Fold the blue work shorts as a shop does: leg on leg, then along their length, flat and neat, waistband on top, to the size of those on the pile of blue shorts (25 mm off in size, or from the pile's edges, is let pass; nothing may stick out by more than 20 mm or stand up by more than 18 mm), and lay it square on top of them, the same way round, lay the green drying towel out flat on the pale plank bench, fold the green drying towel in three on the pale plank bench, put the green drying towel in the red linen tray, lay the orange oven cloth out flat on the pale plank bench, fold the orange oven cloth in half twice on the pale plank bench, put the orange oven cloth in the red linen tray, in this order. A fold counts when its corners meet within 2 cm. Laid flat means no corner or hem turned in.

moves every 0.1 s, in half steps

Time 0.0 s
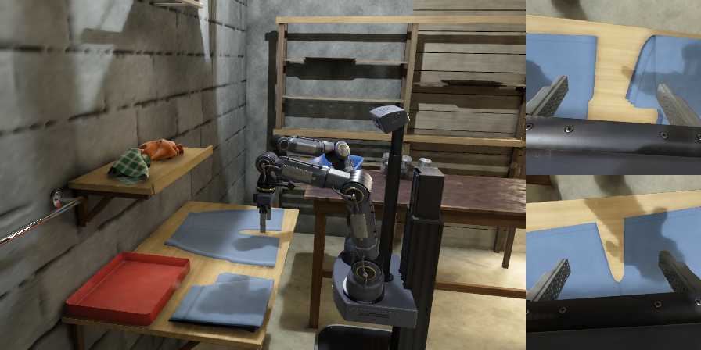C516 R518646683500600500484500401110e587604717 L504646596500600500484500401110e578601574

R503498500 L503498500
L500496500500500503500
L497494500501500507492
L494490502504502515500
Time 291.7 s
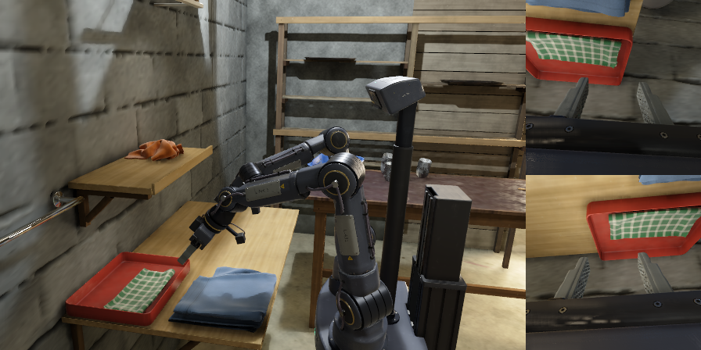C516 R455639579439578510484500401059e561569600 L445639519439579510483500401060e546566479

R504408502 L502408496
R502406503500500500493 L500406497500500500493
R501402502 L502400496
R501402502500500500497 L502402496
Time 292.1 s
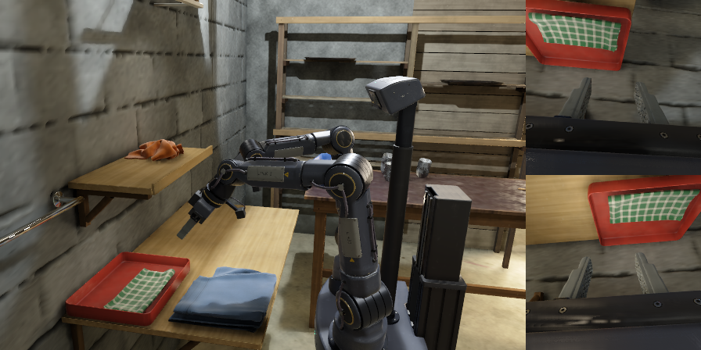C516 R456618580439579510484500401051e565568601 L445618518439579511483500401053e549565474

R501408502 L500408497
R501420502 L502420499498500501497
R501438502 L502438499
R501454502 L502454499
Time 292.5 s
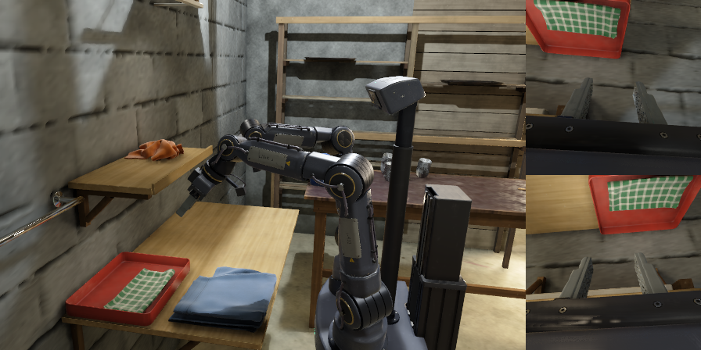C516 R456604580439579510484500401051e565568600 L445604518439579510483500401050e549565474

R503476500 L500476497
hold
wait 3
L503498500
R501492502e497494505 L503492500e499492506
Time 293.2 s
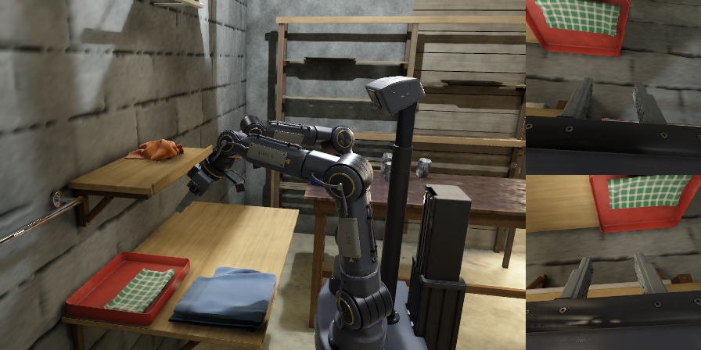C516 R456601580439579510483500401051e564568600 L445601518439579510483500401050e549565474

R503478500e497482505 L503478500e499480506
R502464499e498466501 L503464500e498466504
R503452498e499458498 L502452499e497458502
R502444499e496456498 L502444499e497456502
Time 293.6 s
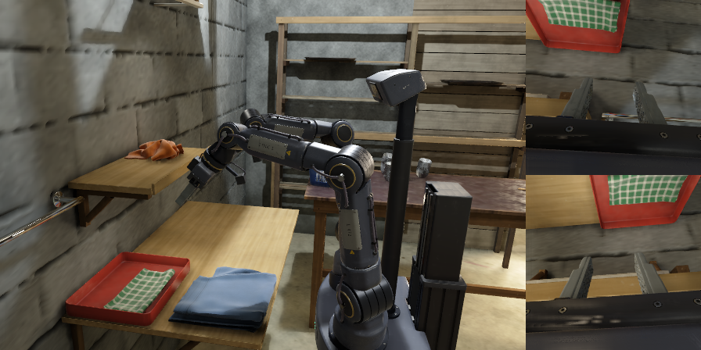C516 R456595581439579510483500401051e564562601 L445594518439579510483500401050e549559475

R502448499e497456500 L502448499e497458502
R502452499e499456498 L503454500e498456501
R502456499e500456500 L502458499e498456501
R503456500e500456500 L502456499e498456501
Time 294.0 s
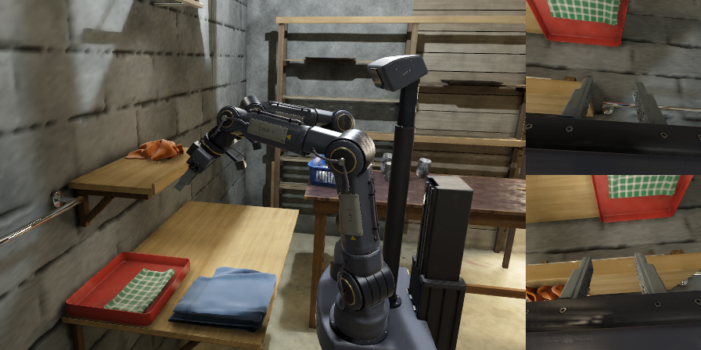C516 R456586581439579510483500401051e564553600 L445586518439579510483500401050e549550475

R503454500e500456500 L502454499e500456503
R503454500e500456500 L503454500e500456503
R502454499e498456501 L504454499e498456501
R502456499e498456501 L504456499e498456501
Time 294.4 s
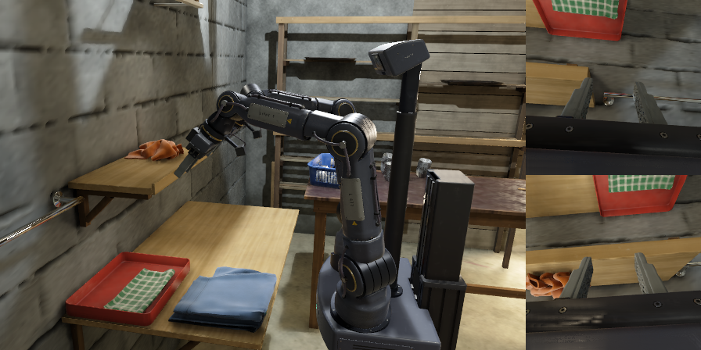C516 R456575581439579510483500401051e564544600 L445575518439579510483500401050e549541475

R502456499e500456500 L502456499e498456501
R503456500e500456500 L503456500e498456501
R504464499e501456502 L503464500e498456501
R504476499e501466502 L503476500e500466500
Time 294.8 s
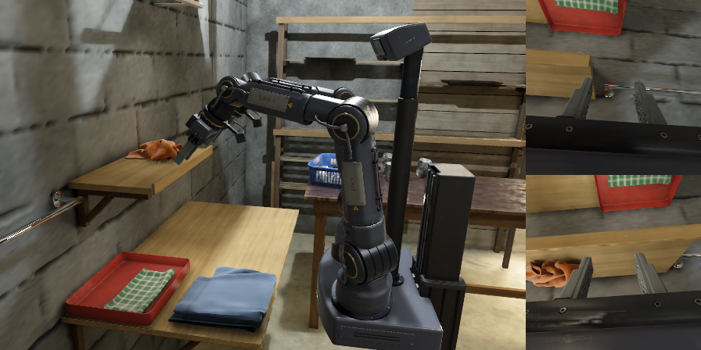C516 R456567581439579510483500401051e564535601 L445567518439579510483500401050e549532475

hold
hold
hold
hold
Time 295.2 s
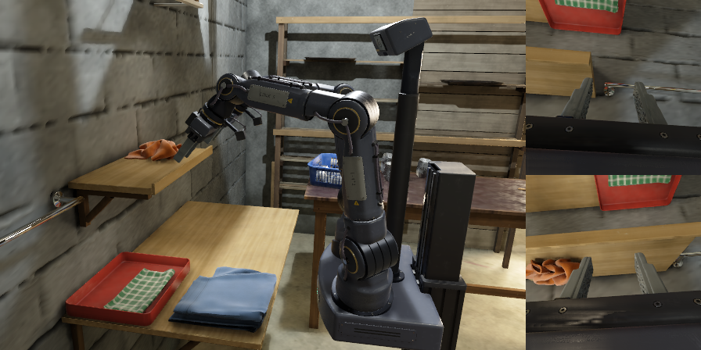C516 R456566581439579510483500401051e564533601 L445566518439579510483500401050e549530475

hold
B500498500
B500491500
L503498500 B500479500
B499466499
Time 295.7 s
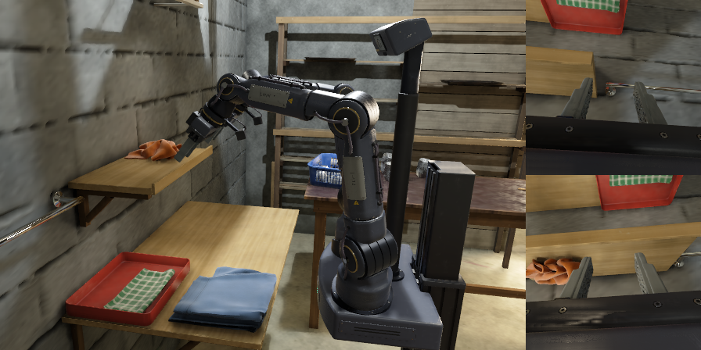C516 R456566583439579510483500401051e565533604 L445566520439579511483500401050e550530478

B499455499
B499447499
R502498499 B499438499
B498433499
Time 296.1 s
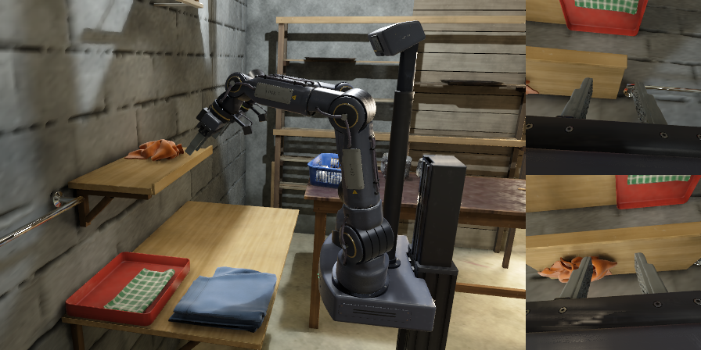C516 R460566605439579510483500401051e569533625 L449566542439579511483500402050e553530499

B498431498
B499433498
B499435499
B499442499
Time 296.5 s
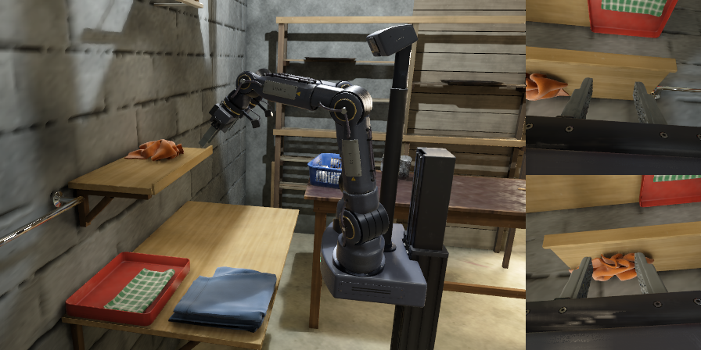C516 R465566634439579510483500402051e574533652 L454566571439579510482500402050e558530527

B499449499
B499457499
B499469499
B500483499
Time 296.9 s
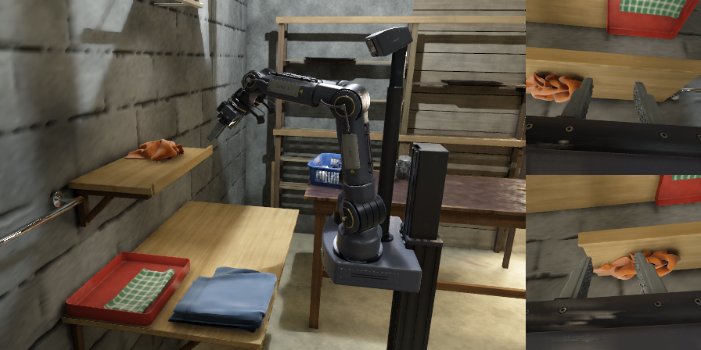C516 R469566652439579510482499402051e577533670 L458566589439579510482499402050e561530544

hold
hold
hold
hold
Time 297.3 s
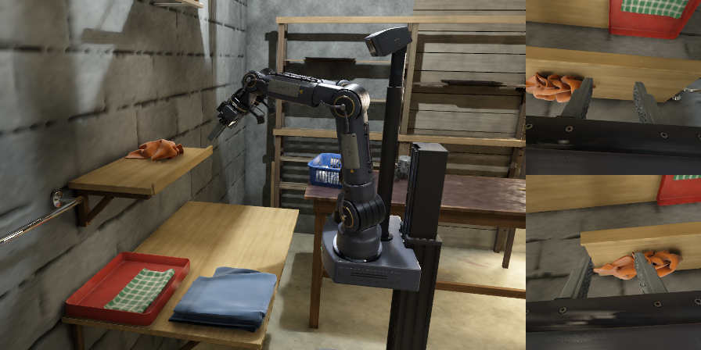C516 R469566652440579511482500402051e578533671 L457566589439579511482500402050e561530546

L505498503500500500500
hold
hold
hold
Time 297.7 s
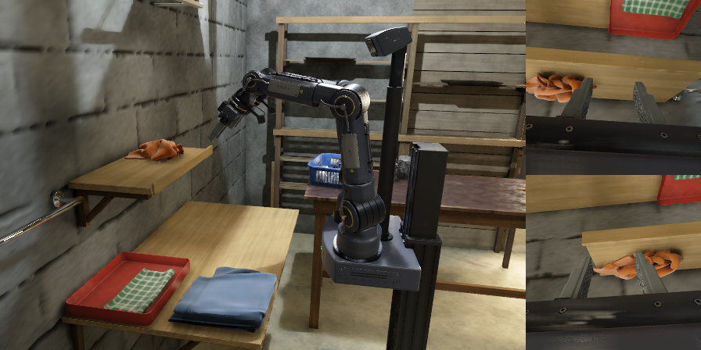C516 R469566653440579511482500402051e578533671 L458566590439579511482500402050e562530546

B500493500
B501481500
B501466500
B502453500
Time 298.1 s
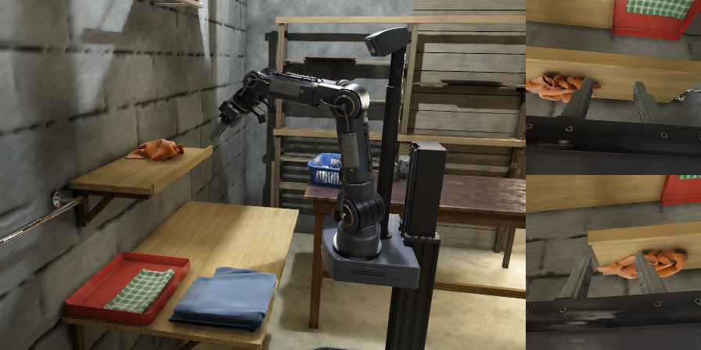C516 R470566658440579511482500402051e579533678 L459566596439579511482500402050e562530553

B502444500
B502438500
B502437500
B502441500
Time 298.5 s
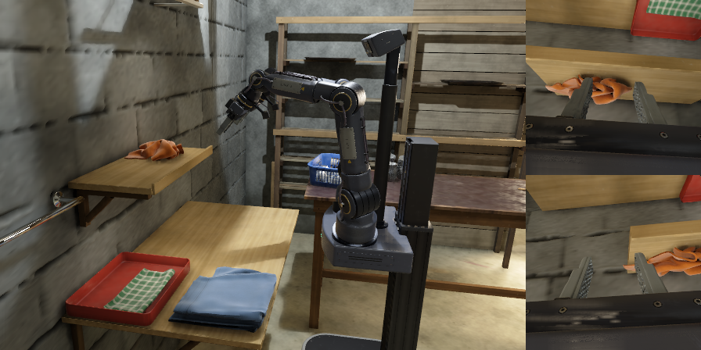C516 R473566684440579511482500402051e582533702 L462566621439579511482500402050e566530577

B502449500
B502459500
B501473500
B500487500
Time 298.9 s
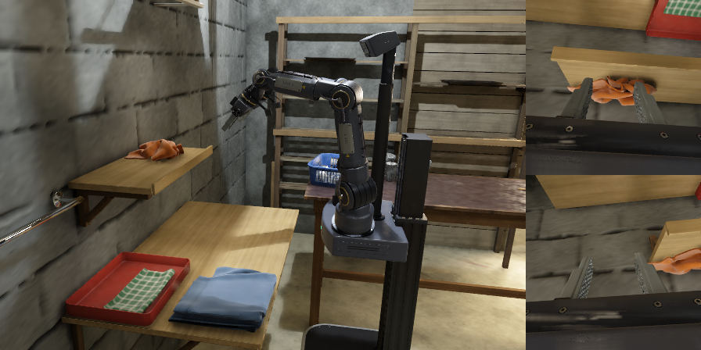C516 R475566702439579510482499402051e584533720 L464566639439579510482499402050e568530594

hold
hold
hold
hold
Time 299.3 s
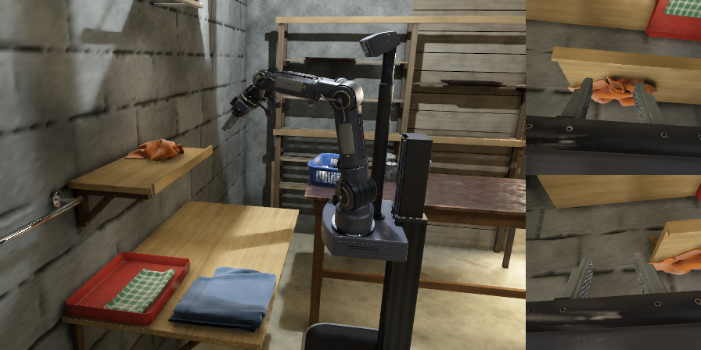C516 R475566701440579511482500402051e584533720 L464566638439579511482500402050e568530595

hold
hold
hold
R503498500504496502500
R501500502507492505497
